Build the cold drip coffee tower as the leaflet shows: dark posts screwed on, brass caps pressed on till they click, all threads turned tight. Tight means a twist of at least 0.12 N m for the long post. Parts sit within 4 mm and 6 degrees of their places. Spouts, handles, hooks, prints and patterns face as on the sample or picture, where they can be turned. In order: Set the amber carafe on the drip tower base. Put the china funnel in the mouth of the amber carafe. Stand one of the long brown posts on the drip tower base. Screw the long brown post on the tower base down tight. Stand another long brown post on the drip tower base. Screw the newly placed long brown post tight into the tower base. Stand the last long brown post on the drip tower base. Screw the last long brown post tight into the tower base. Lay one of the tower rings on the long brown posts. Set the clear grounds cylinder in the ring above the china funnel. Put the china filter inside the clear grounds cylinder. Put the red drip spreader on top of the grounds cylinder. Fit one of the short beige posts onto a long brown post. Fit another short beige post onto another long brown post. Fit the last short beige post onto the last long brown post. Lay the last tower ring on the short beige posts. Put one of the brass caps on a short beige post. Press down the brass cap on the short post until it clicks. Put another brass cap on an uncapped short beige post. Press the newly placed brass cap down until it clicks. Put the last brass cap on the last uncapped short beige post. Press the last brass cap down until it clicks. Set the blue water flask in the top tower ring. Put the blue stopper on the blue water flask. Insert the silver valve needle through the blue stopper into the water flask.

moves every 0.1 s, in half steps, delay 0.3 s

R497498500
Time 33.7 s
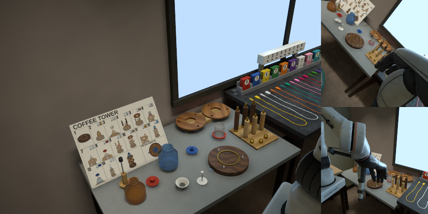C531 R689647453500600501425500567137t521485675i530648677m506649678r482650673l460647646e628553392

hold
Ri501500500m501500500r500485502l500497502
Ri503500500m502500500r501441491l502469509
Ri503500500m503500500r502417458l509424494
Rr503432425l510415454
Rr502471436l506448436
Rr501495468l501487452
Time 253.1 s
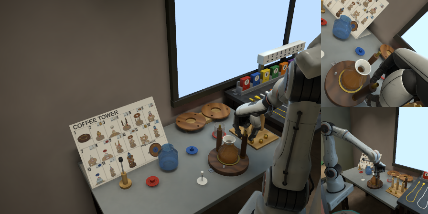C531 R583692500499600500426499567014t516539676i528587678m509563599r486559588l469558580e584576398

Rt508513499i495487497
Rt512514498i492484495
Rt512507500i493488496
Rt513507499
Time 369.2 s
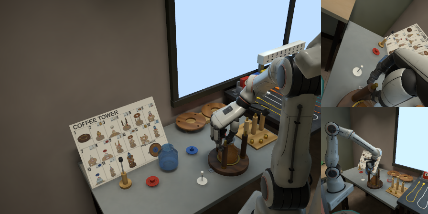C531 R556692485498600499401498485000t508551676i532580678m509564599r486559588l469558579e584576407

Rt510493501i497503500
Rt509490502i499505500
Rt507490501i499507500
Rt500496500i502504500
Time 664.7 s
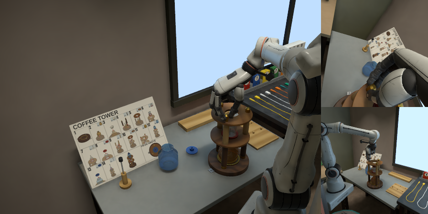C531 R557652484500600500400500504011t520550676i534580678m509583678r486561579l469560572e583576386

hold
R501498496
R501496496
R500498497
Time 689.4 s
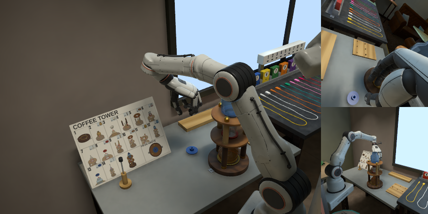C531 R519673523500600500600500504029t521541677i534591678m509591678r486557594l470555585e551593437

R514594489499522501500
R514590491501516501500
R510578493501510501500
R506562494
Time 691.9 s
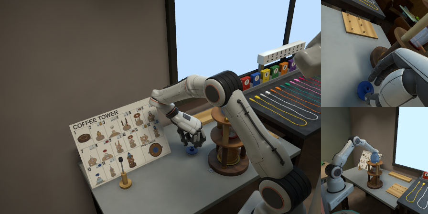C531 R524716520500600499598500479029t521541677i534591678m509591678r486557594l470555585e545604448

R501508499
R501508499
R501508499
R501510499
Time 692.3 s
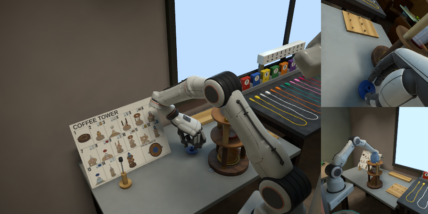C531 R524718520500600499598500479029t521541677i534591678m509591678r486557594l470555585e545605449

R501510499
R501508499
R501508499
R501508499
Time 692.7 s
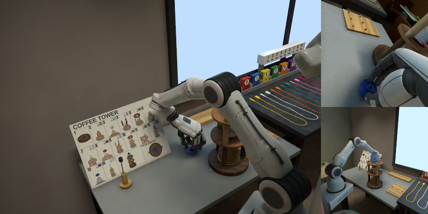C531 R524720520500600499598500479029t521541677i534591678m509591678r486557594l470555585e544606450

R501498499
hold
Ri500501500
hold
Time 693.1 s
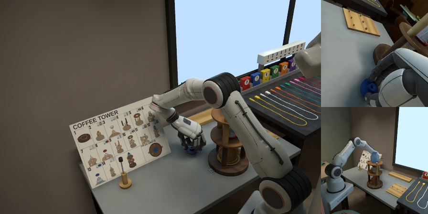C531 R524722520501600500598499479029t521541677i533591678m509591678r486557594l470555585e544607450

hold
hold
R500498500t500504500i500498500m500497500
R499498501t500506500i500495500m500495500
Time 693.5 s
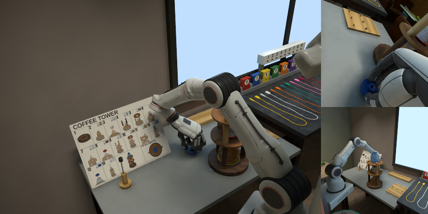C531 R524722520500600500598500479029t521541677i533592678m509591678r486557594l470555585e544606450

Rt500506500m500495500
Rt500506500i500495500m500495500
Rt500502499i500499500m500499499
Rt501507497i500498499m500497498r500500498l501500498
Rt501512496i499496498m500495497r500500496l501500496
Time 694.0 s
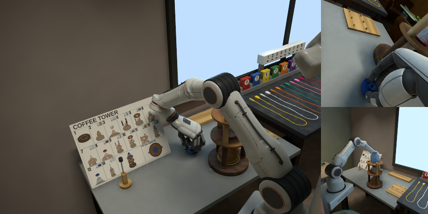C531 R524722520500600499598500479021t521545677i534588678m509587678r486557594l470555585e544607450

Rt501515496i499494498m500494498r500500496
Rr500500496l501501496
Rr500500496l501501496
Rr500500496
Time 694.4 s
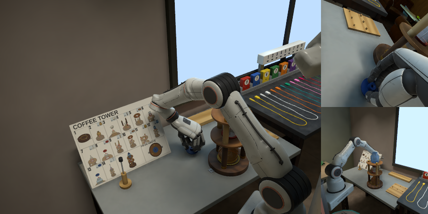C531 R524722520500600499598500479020t521546677i534587678m509586678r486557592l470556583e544607450

Rr500501496l500501497
Rr500501496l500501497
hold
R501494499m500494497r499501496l500501497
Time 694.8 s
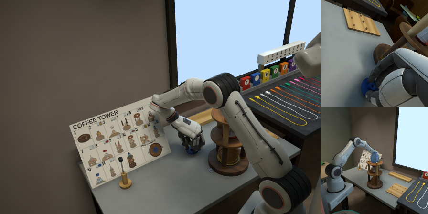C531 R524722520500600499598500479019t521546677i534587678m509586678r486557587l470557578e544607450

R501474499
R503448500
R503422500r500502499l500501499
R504408501
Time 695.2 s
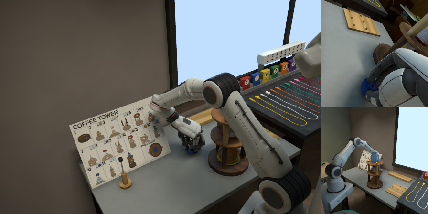C531 R524721520500600499598500479019t521546677i534587678m509586678r486558582l470558575e544607450

R506398500500496500500
R507394501501494499500r499502499
R507392501501492499500
R506394500499492499500
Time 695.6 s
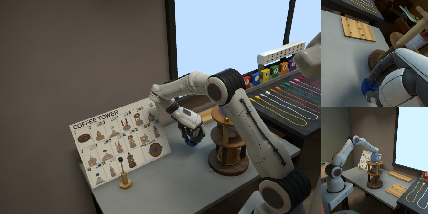C531 R524706521500600500598500479019t521546677i534586678m509586677r486560580l469559573e547601446

R507392501499492499500
R508392503499490499500
R511392503499490499500
R514394503499492499500
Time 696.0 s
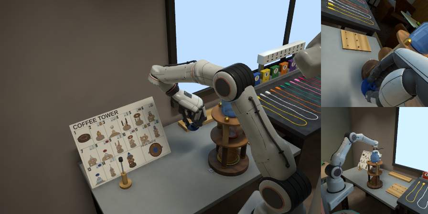C531 R526683521500600500599500485019t521546677i534586678m509586677r485561580l469560572e552594440

R520398503501492499500
R525398506501490499500
R537400506499490499500
R548404508499490499500
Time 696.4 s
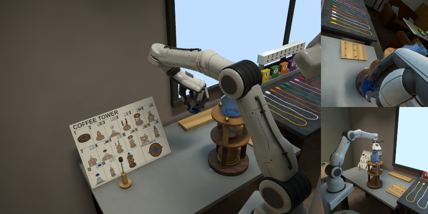C531 R528660521500600500600500492019t521546677i534586678m509586677r485561580l469560572e555590436

R558412507500490500500
R566416501500492500500
R569420490500492497500
R569422476500490497500
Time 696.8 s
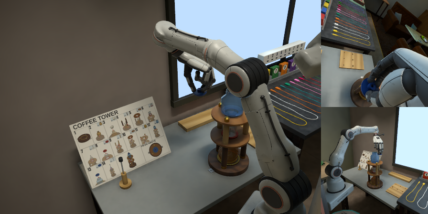C531 R535638523500600500600500499019t521546677i534586678m509586677r485561580l469560572e559588433

R565426457501490499500
R562434440500490500500
R556446423499492499500
R548464415500494497500
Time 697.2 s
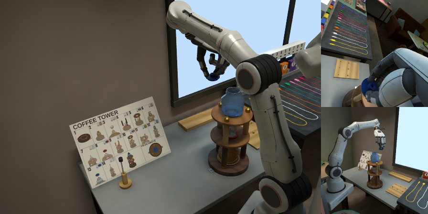C531 R550621521500600500600500507019t521546677i534586678m509586677r485561580l469560572e566583427

R535494419500496497500
R527522431499496499500
R515542459
R506544486
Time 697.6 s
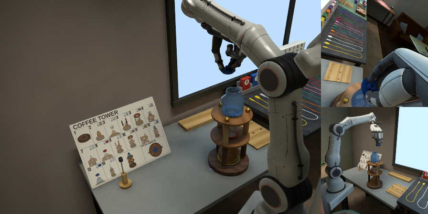C531 R561609506500600501599500513019t521546677i534586678m509586677r485561580l469560572e576577410

R499530499
R499510501
hold
hold
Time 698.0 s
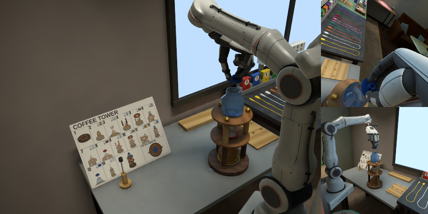C531 R565616496500600501599500515019t521546677i534586678m509586677r485561580l469560572e582576399

R500512500
R497526503
R497530503
R499522501
